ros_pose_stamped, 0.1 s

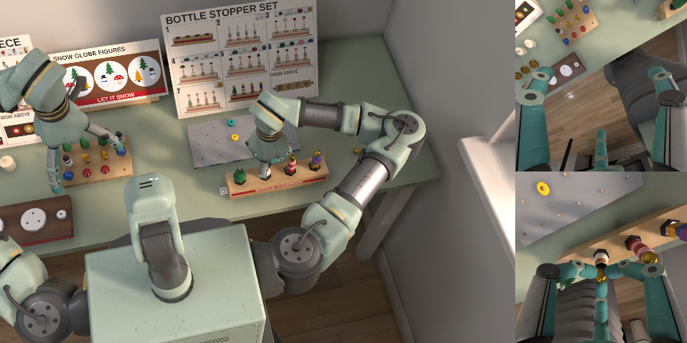R 390 -256 113, 0 0 -100, -81 -59 0, 13, tips 0 -15 132, 13 7 132, -12 7 132. L 351 153 375, 0 0 -100, 0 -100 0, 142, tips 0 82 147, 71 -41 147, -71 -41 147. Base. Camera -248 -54 1315, 45 -13 -88, -22 -98 3
right_pose: {position: {x: 0.3898, y: -0.2561, z: 0.1128}, orientation: {x: -0.891, y: 0.454, z: 0.001, w: 0.000}}
right_gripper: {position: 0.0126}
right_thumb: {thumb_x: 0.0000, thumb_y: -0.0145, thumb_z: 0.1321}
right_index: {index_x: 0.0127, index_y: 0.0068, index_z: 0.1317}
right_middle: {middle_x: -0.0120, middle_y: 0.0072, middle_z: 0.1315}
left_pose: {position: {x: 0.3513, y: 0.1527, z: 0.3754}, orientation: {x: -1.000, y: 0.000, z: 0.001, w: 0.000}}
left_gripper: {position: 0.1421}
left_thumb: {thumb_x: 0.0000, thumb_y: 0.0820, thumb_z: 0.1466}
left_index: {index_x: 0.0711, index_y: -0.0410, index_z: 0.1465}
left_middle: {middle_x: -0.0711, middle_y: -0.0410, middle_z: 0.1465}
base: {forward: 0.0000, left: 0.0000, turn_left: 0.000}

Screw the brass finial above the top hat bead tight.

right_pose: {position: {x: 0.3901, y: -0.2564, z: 0.1125}, orientation: {x: -0.682, y: 0.732, z: 0.001, w: 0.001}}
right_gripper: {position: 0.0001}
right_thumb: {thumb_x: 0.0000, thumb_y: -0.0087, thumb_z: 0.1286}
right_index: {index_x: 0.0045, index_y: 0.0029, index_z: 0.1266}
right_middle: {middle_x: -0.0042, middle_y: 0.0026, middle_z: 0.1259}
left_pose: {position: {x: 0.3511, y: 0.1527, z: 0.3755}, orientation: {x: -1.000, y: 0.000, z: 0.001, w: 0.000}}
base: {forward: 0.0001, left: 0.0000, turn_left: 0.000}
